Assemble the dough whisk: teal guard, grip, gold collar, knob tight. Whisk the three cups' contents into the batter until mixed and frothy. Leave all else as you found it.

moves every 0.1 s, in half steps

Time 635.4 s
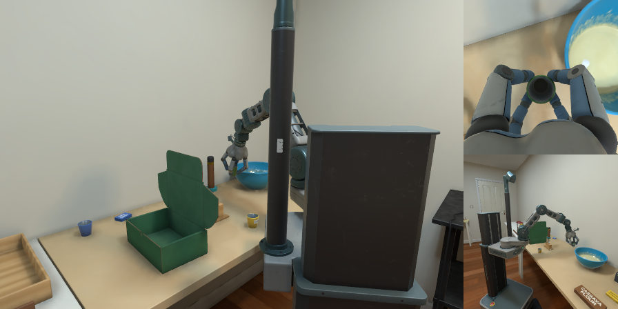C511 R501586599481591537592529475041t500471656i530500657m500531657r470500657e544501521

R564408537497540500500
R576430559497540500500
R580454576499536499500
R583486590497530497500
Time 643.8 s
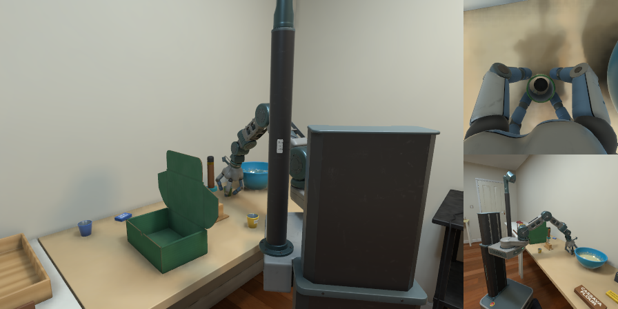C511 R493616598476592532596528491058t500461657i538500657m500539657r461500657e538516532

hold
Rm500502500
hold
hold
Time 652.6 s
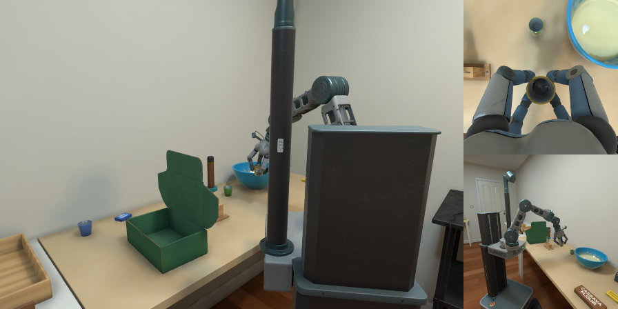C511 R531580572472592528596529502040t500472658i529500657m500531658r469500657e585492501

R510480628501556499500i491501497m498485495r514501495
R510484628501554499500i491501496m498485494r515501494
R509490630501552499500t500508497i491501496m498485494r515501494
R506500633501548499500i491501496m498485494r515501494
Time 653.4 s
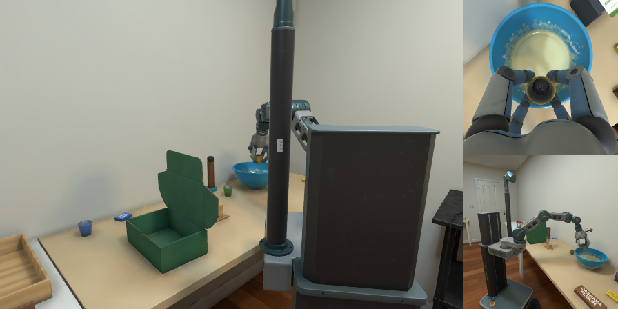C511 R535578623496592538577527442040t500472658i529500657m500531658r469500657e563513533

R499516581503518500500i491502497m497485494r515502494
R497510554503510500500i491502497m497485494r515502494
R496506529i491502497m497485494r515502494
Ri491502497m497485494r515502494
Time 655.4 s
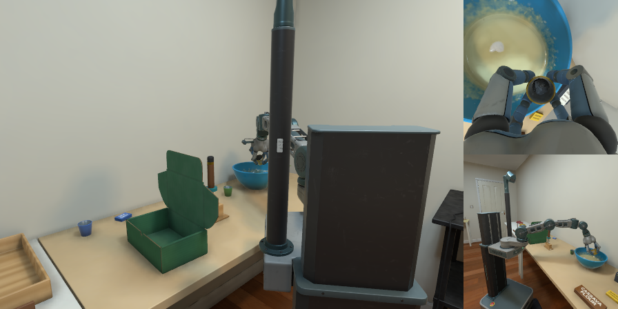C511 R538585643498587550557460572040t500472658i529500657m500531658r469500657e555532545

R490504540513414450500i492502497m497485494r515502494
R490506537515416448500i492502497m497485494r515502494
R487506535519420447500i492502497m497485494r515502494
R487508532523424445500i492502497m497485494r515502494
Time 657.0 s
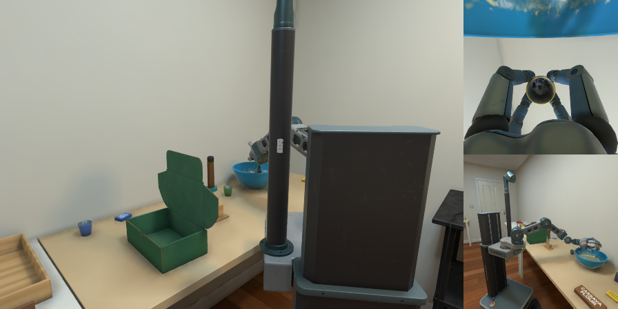C511 R535571648496502600430429498040t500472658i529500657m500531658r470500657e556530535

R499466499548500501500i493502497m496485494r515502494
R499464499545502501500i493502497m496485494r515502494
R499472501537502501500i493502498m496485494r515502494
R497480503528500502500i493502498m496485494r515502494
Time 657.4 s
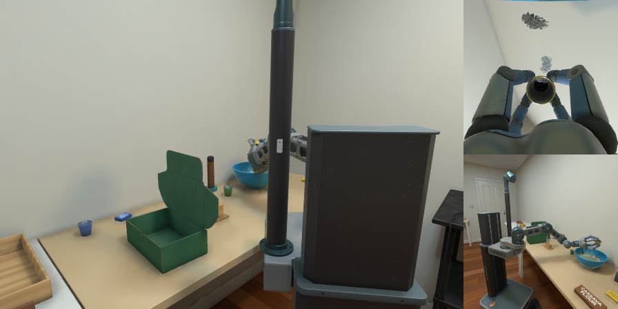C511 R534563647496473596430432478040t500472658i529500657m500531658r470500657e552541537

R502488504520500502500i493502498m496485494r515502494
Ri492502497m496485494r515502494
Ri492502497m496485494r515502494
Ri493502497m496485494r515502494
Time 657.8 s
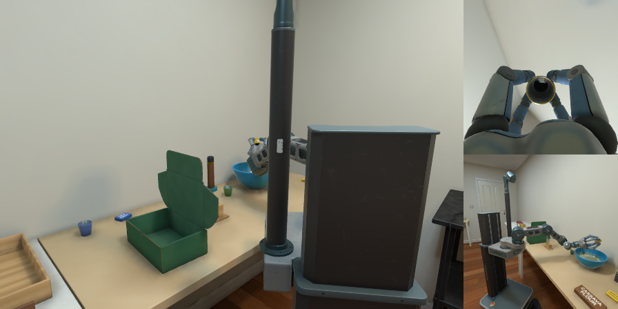C511 R535561646496467594430433474040t500472658i529500657m500531658r470500657e551545538

Ri493502497m496485494r514502494
Ri493502497m496485494r514502494
Ri493502498m496485494r514502494
Ri493502498m496485494r514502494
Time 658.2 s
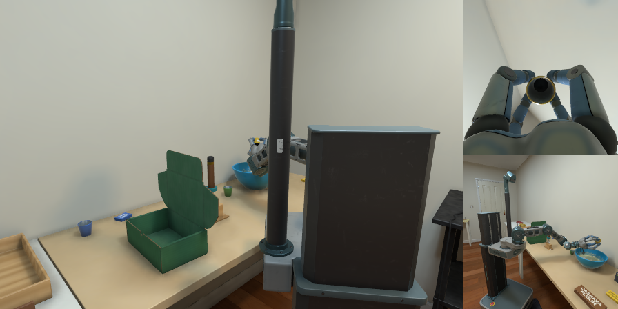C511 R535561646496467594430433474039t500472658i529500657m500531658r470500657e551546538

Ri493502498m496485494r514502495
Ri493502497m496485494r514502494
R499504507i493502497m496485494r514502494
Ri493502497m496485494r514502494
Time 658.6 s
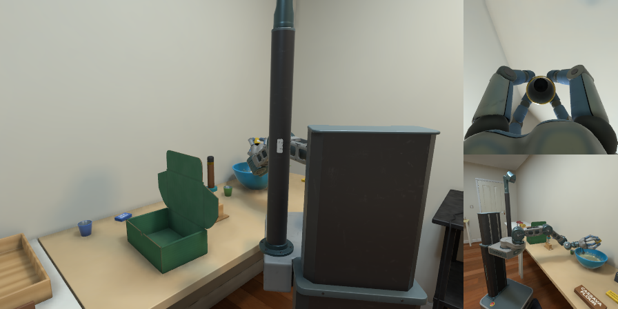C511 R535561646496467594430433474039t500472658i529500656m500531658r470500657e551546538

Ri493502498m496485494r514502495
Ri493502498m496485494r514502495
R500504508493500499500i493502498m496485494r514502495
R501502511482500499500i493502498m496485494r515502494
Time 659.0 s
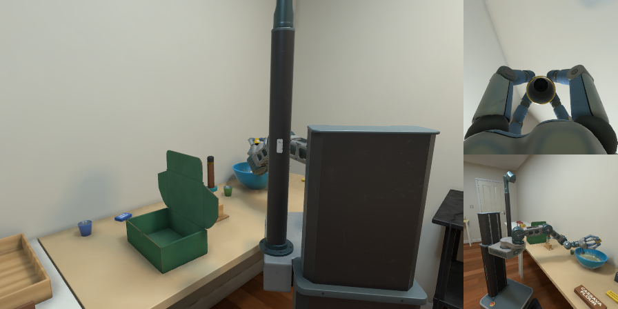C511 R534561647496470595430432476039t500472658i529500657m500531658r470500657e552544538

R501498514466500499500i493502498m496485494r515502494
R501496517450500501500i493502498m496485494r514502494
R501490517439500501500i493502497m496485494r514502494
R501486517434500502500i493503497m496485494r514502494
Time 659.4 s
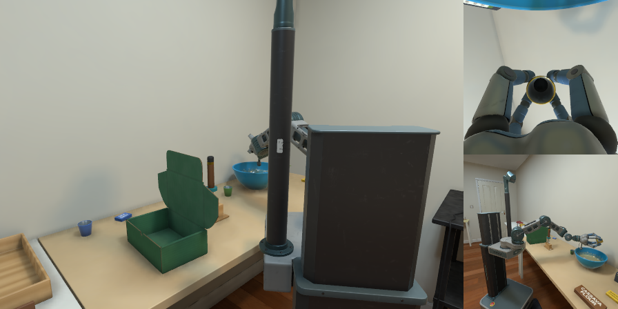C511 R535560649497505600431428502039t500472658i529500657m500531658r470500657e557525534

R498484517432500503500i493503497m496485494r514502494
R497482519435500506500i493503498m496485494r514502495
R496476516444500508500i493503498m496485494r514502495
R498468509458502510500i493503498m496485494r514502495
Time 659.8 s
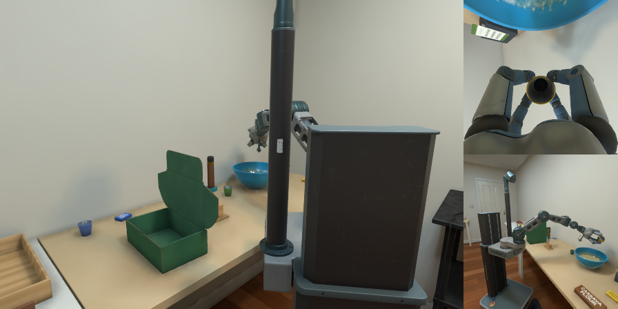C511 R534556651496545589434432532039t500472658i529500657m500531658r470500657e561514532

R498460487471500514500i493503498m496485494r515502494
R494450454483500522500i493503498m496485494r515503494
R493448418484500532500i493503497m496485494r514503494
R487458390482500540500i493503497m496485494r514503494
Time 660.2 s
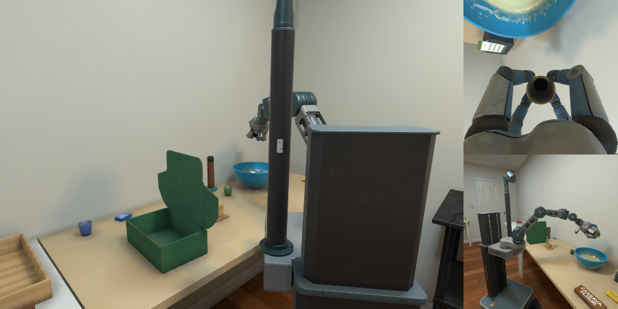C511 R532546638487555582447426541039t500472658i529500657m500531658r470500657e566505525

R486478376478502545500i493503497m496485494r514503494
R484496369472502548500i493503498m496485494r514503495e578436385
R483512368467504548500i493503498m496485494r514503495
R484524369461506548500i493503498m496485494r514503495
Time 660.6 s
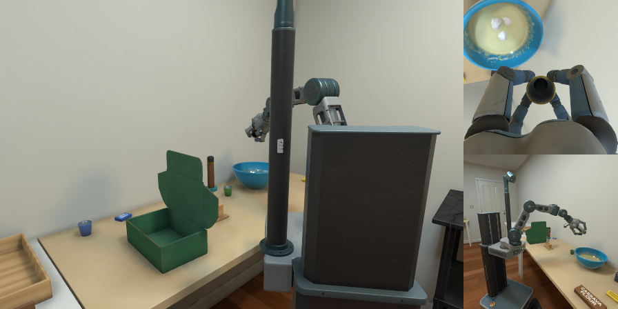C511 R529545610469563571474422557039t500472658i529500657m500531658r470500657e579494507

R481536372458508546500i493503498m496485494r515503494
R482544375452508543500i493503498m496485494r515503494
R483552376448510539500i493503498m496485494r514503494
R485558378445514534500i493503497m496485494r514503494
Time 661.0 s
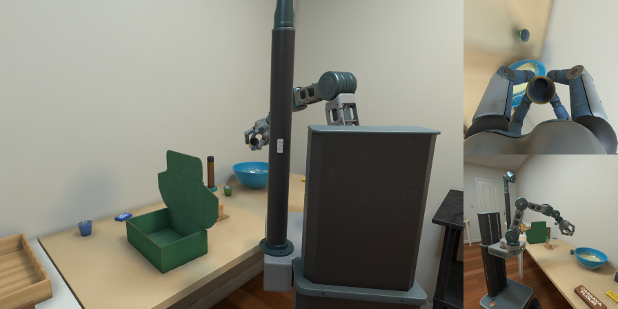C511 R525553583453571552500441581039t500472658i529500657m500531658r470500657e589489495

R485564380443516529500i493503497m496485494r514503494
R486566382442518522500i493503498m496485494r514503495
R486570385443520515500i493503498m496485494r514503495
R486574385444522511500i493503498m496485494r514503495
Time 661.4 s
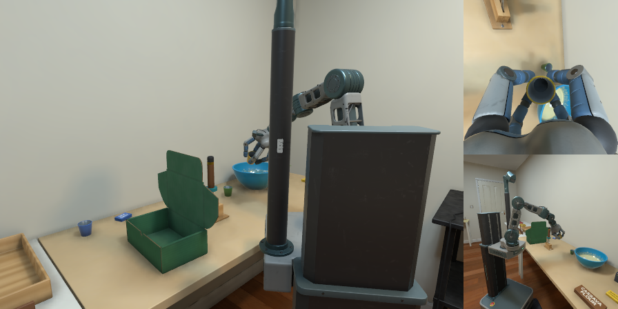C511 R522566558448580529519478596039t500472658i529500657m500531658r470500657e592488489

R488576386446522505500i493503497m496485494r514503494
R489576387449522499500i493503498m496485494r515503494
R491578389453524495500i493503498m496485494r515503494
R491580389459524492500i493503498m496485494r514503495
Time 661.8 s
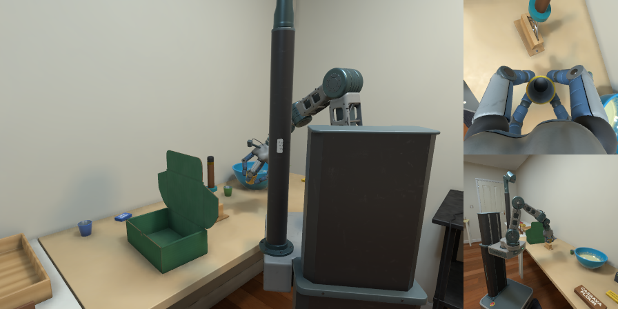C511 R519582533451587509536511593039t500472658i529500657m500531658r470500657e591487488

R494582391464524489500i493503497m496485494r514503494
R495584395468522487500i493503497m496485494r514503494
R496586410474518487500i493503497m496485494r514503494e483506492
R498584434480516490500i493503498m496485494r514503495e479514500
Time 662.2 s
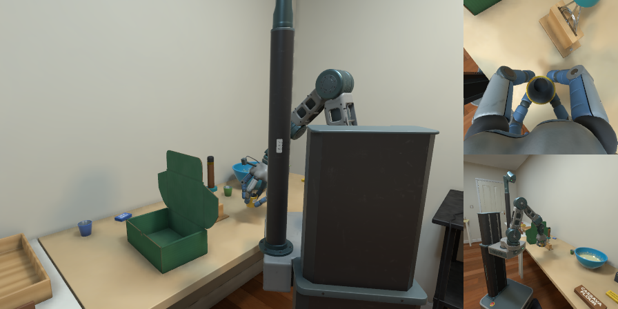C511 R519599512460591497551525582039t500472658i529500657m500531658r470500657e585488489

R502576459487510494500i493503498m496485494r514503495e472516501
R501568484494504497500i493503498m496485494r514503495
R499560499i493503498m496485494r514503494
R500552503i493503498m496485494r515503494
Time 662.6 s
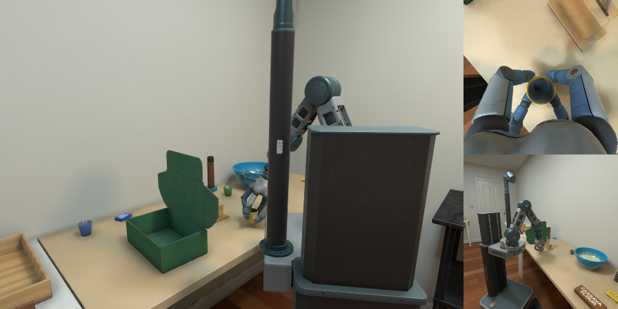C511 R519613507461592495554528579039t500472658i529500657m500531658r470500657e577493494

R500540506t500504498i496502498m498492497r508502497
R500522506t500501500i499500500m500499500r501500500
Rt500498500i502500500m500502500r498500500
Rt500496500i504500500m500504500r496500500
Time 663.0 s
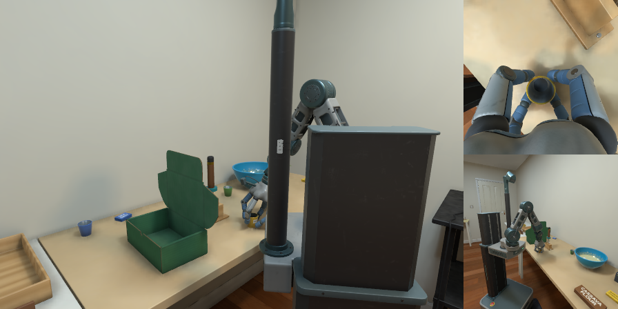C511 R519616508461592495554528579043t500470658i530500657m500533658r467500658e574495498

Rt500489500i510500500m500509500r491500500
R500504503t500486499i513500500m500512499r487500499
Rt500490500i509500501m500507500r492500500
Rt500496499i504500500r497500500
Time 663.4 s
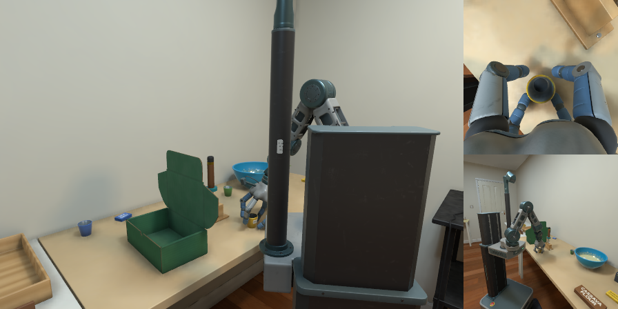C511 R519616508461592495554528579066t500457658i542500658m500543658r457500657e574495497

Ri501500500
hold
hold
hold
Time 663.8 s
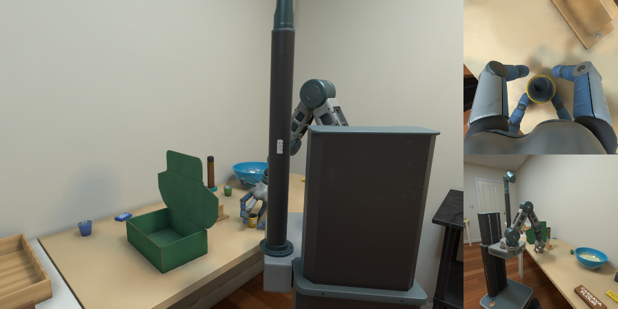C511 R519616508461592495554528579066t500457657i542500657m500543658r457500657e574495497

R500476503
R500448503
R502426504500504500500
R509416505499508501500
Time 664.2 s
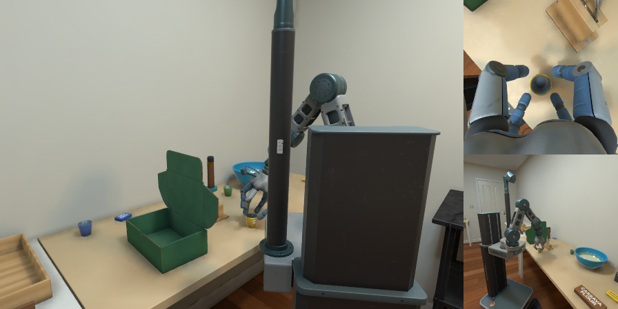C511 R519604508461592496556527578066t500457657i542500657m500543658r457500657e581491492

R534410510499520504500
R566412517499532504500
R590418523499542507500
R605428528500548508500e614494366
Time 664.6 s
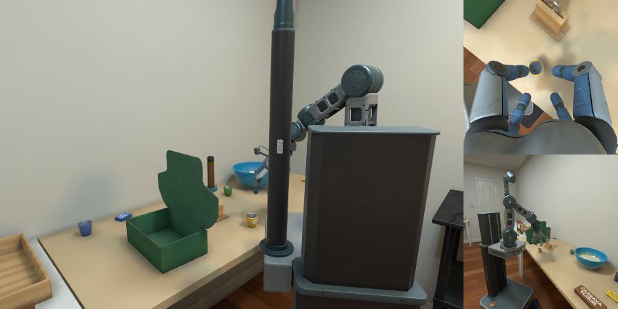C511 R533585511456590506572531563066t500457657i542500657m500543658r457500657e600486475

R613434530502554510500e604500362
R616442530502558510500
R620442529503562511500
R620444529505564510500
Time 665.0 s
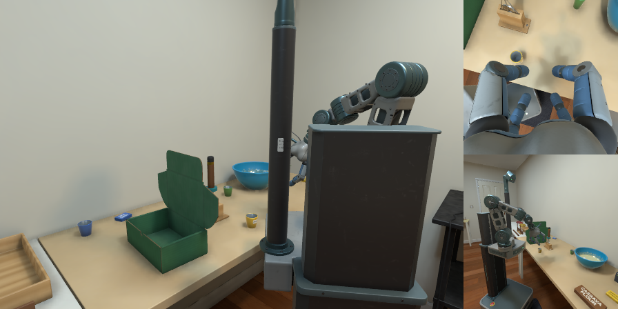C511 R558572517456586527589536529066t500457657i542500657m500543658r457500657e615487450

R619446530506566508500
R620446529509568508500
R620448529512570508500
R619448527510572507500
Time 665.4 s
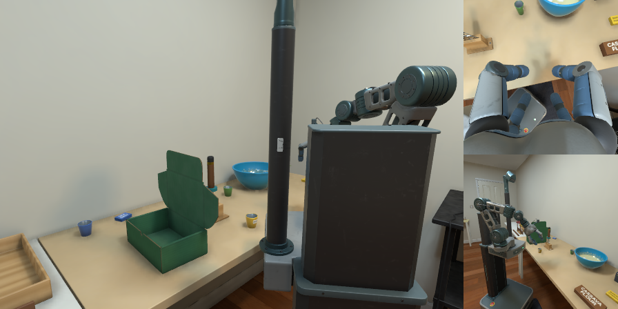C511 R583560523470580552590542486066t500457657i542500657m500543658r457500657e617491428

R620446526512572505500
R621444524513572504500
R623446523513572501500
R624446521513572498500
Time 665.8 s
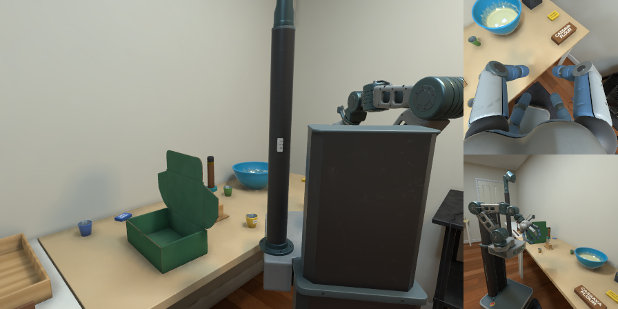C511 R607548526499575567571548448066t500457657i542500657m500543658r457500657e621498417

R628446522513568498500e507442477
R634444522513566495500e448410477
R642442513511570494500
R629440510512566492500
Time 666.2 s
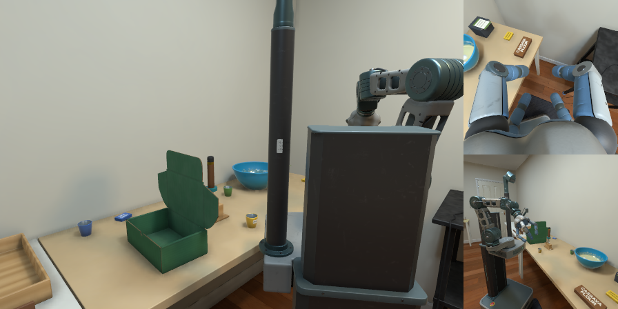C511 R633535527531569565542552425066t500457657i542500657m500543658r457500657e618488420

R615446510510552492500
R600452500507542493500
R576462497505530494500
R552476502503520494500
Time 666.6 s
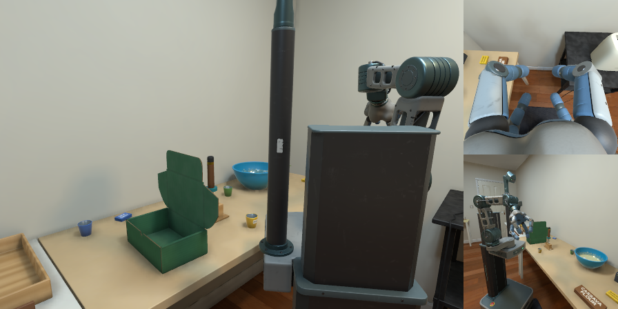C511 R652526527550565557522554419066t500457657i542500657m500543658r457500657e616487426

R527490506501510496500
R509498505
hold
hold
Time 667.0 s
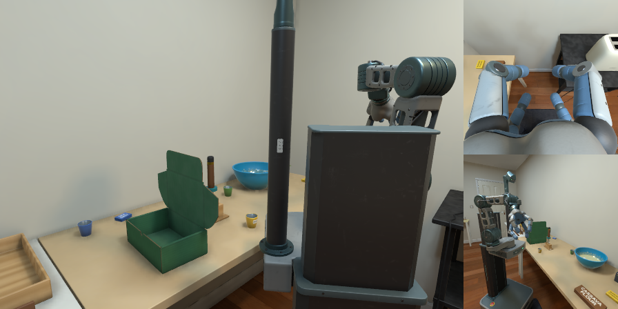C511 R655525527552564556521554419066t500457657i542500657m500543658r457500657e616486428

hold
R502502504
R504502504
hold
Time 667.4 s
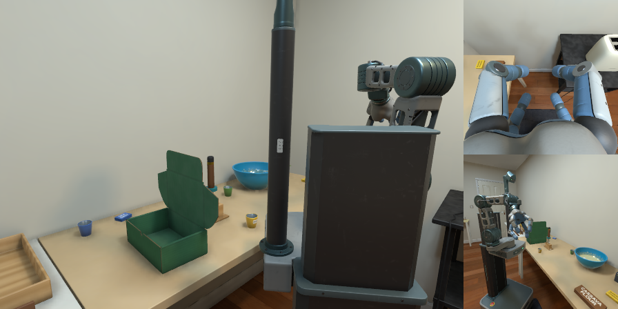C511 R655525527552564556521554419066t500457657i542500657m500543658r457500657e616486428

R504500504
hold
R502502504
hold
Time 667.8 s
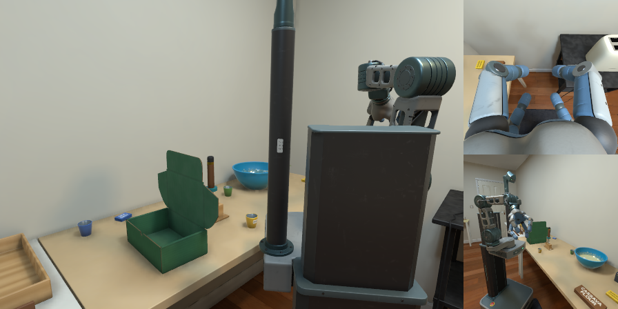C511 R655524527552564556521554419066t500457657i542500657m500543658r457500657e616486428

hold
B497500505
B491500515
B485500527
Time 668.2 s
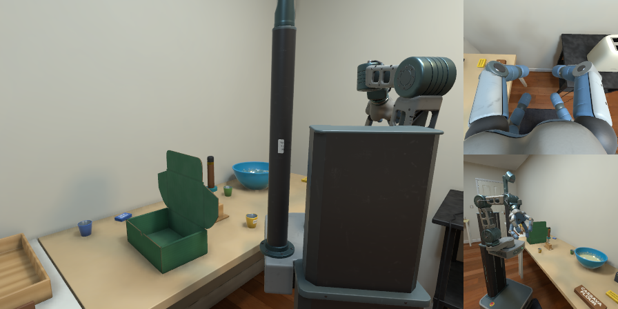C511 R652524527551564557523554419066t500457657i542500657m500543658r457500657e615486427

B479499537
R500502506 B473499546
B468498554
R500502503 B464498561
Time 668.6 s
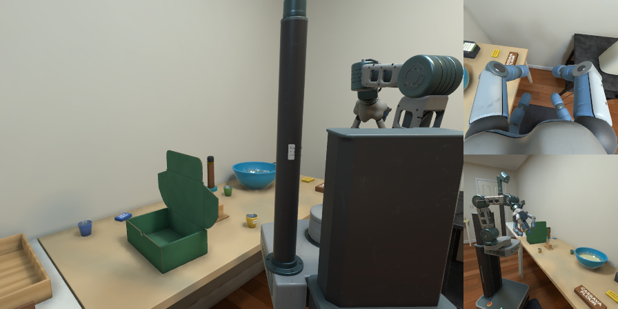C511 R636524525542564564534554423066t500457657i542500657m500543658r457500657e614486422

B460497568
B456497572
B454496575
R507502501 B453496577
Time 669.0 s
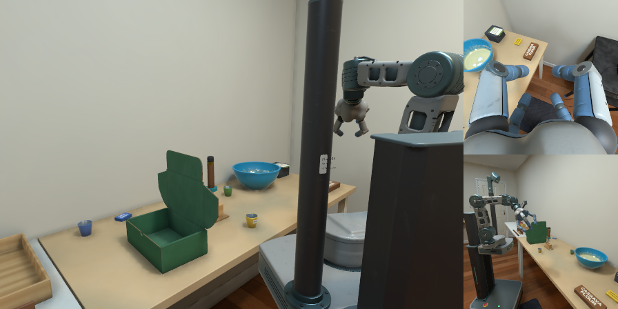C511 R611524518527564572551554433066t500457657i542500657m500543658r457500657e614486412

B453496578
B453496576
B453496575
B455496572
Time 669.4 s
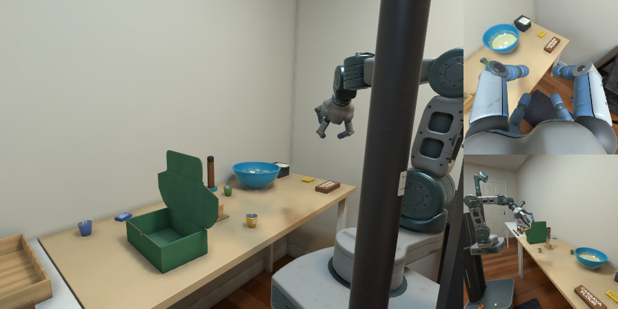C511 R589524504509564576565554447066t500457657i542500657m500543658r457500657e617486402

B458496567
B462497561
B466497553
B471498546
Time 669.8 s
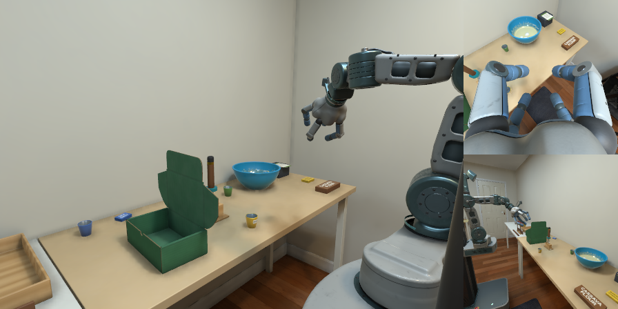C511 R573524489494564577574554460066t500457657i542500657m500543658r457500657e620486395

B477498537
R500504506 B483498527
B488498518
R500504506 B494498509
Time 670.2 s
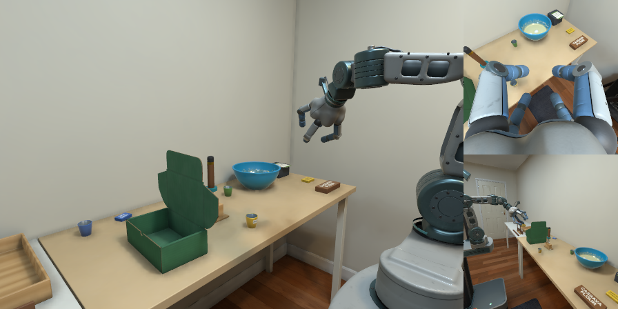C511 R569524482488564576577554466066t500457657i542500657m500543658r457500657e622486391

B501498505
R499504507 B507499512
B512499525
R496502504 B518499539
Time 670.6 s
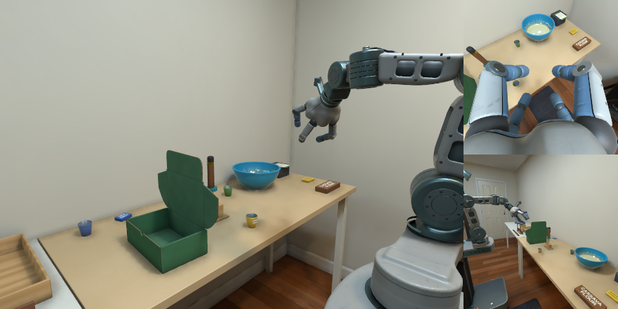C511 R563524484486564576578554468066t500457657i542500657m500543658r457500657e620486393

B523500550
B528500561
B532501569
R508494494 B536502576
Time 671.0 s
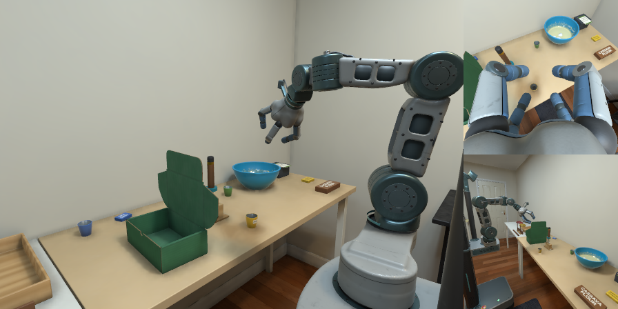C511 R532526488475565572582554480066t500457657i542500657m500543658r457500657e608487403

B539503583
R511494491 B542504588
B545504592
B545505589
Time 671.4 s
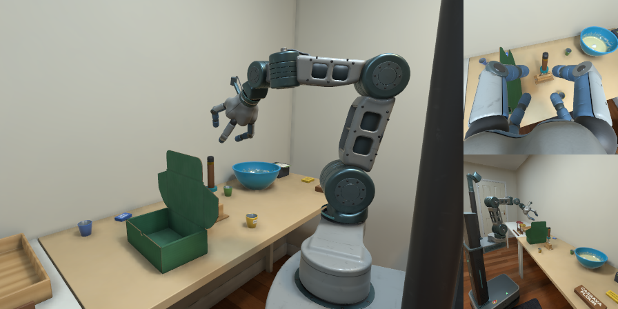C511 R492524480459564565584554500066t500457657i542500657m500543658r457500657e588487415

B545505589
B545505588
B544505583
B542505579
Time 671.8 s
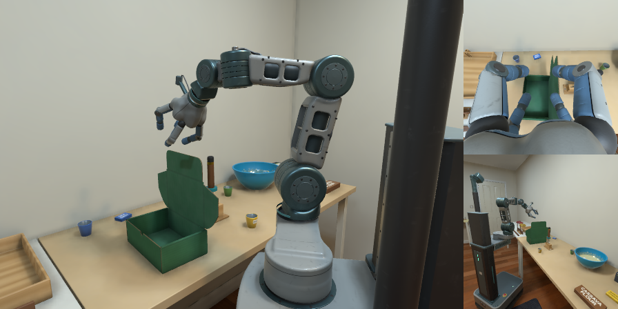C511 R449524463444564552582554521066t500457657i542500657m500543658r457500657e559487423

B540505573
B537504564
R508498494 B533504555
B528503546
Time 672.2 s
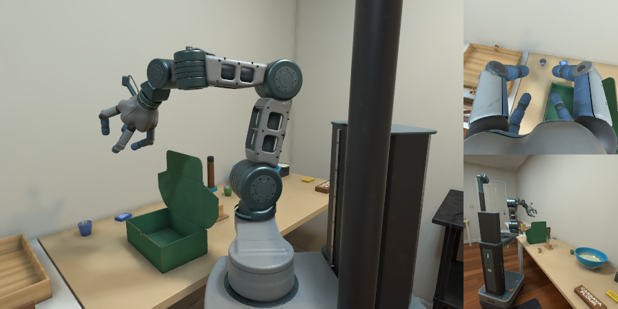C511 R417525444435565540576554536066t500457657i542500657m500543658r457500657e534487426

B522503537
R508500500 B517503527
B512503520
B506503510
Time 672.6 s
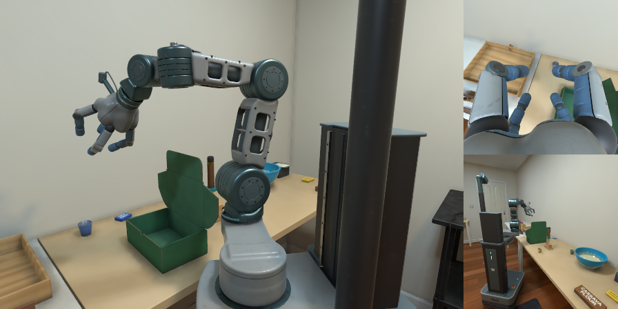C511 R408524433432564535573554542066t500457657i542500657m500543658r457500657e520487425

R490504502
hold
hold
hold
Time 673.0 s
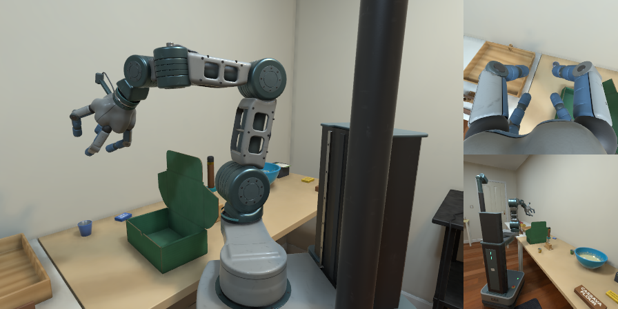C511 R407525433432564536573554542066t500457657i542500657m500543658r457500657e518487424

hold
hold
hold
hold
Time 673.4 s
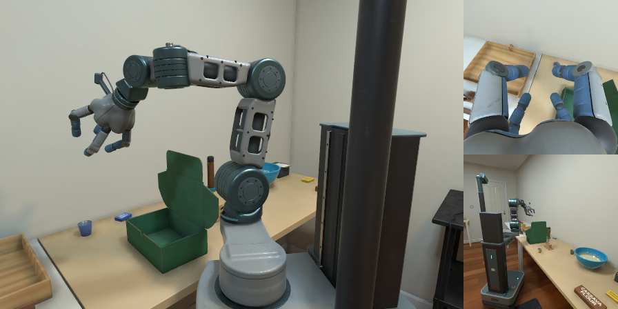C511 R407525433432564535573554542066t500457657i542500657m500543658r457500657e518487424

hold
hold
R488518516499502499500t500499500i502500500m500502499r499500500 B500500500
R472538534497502494500
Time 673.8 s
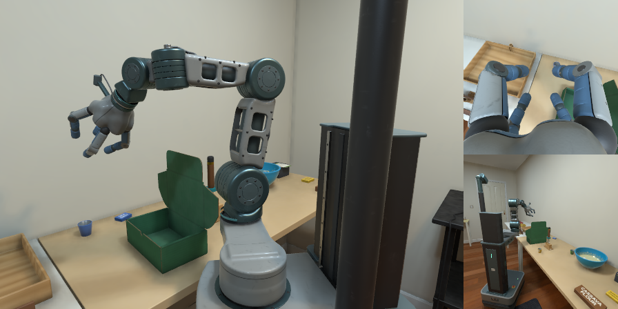C511 R405527435433565535573554542067t500457657i543500657m500543657r457500657e517487423

R454560550495506490500m500501500
R446572562494510489500r499500500
R438582574492512488500
R433588577491512486500
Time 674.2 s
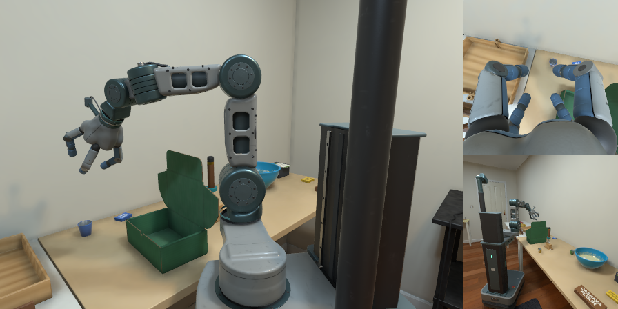C511 R394543448442573536581548533069t500456657i544500657m500544658r456500657e504486419

R431590578489512485500
R431588578488512484500
R434588581488510484500
R436588585488508486500
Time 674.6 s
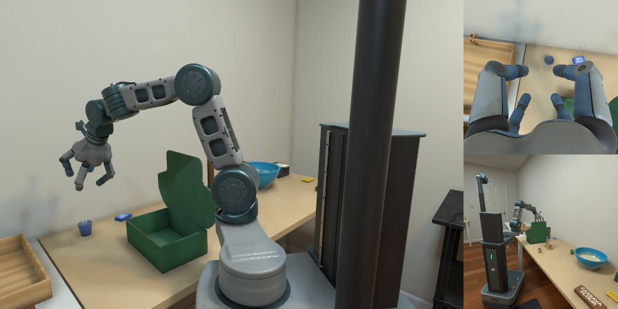C511 R380561464454582534589540523068t500456657i544500657m500544658r456500657e480490422

R437588586490504488500
R439588585491502489500e399564554
R441592582492500490500e408574557
R450596579492498490500
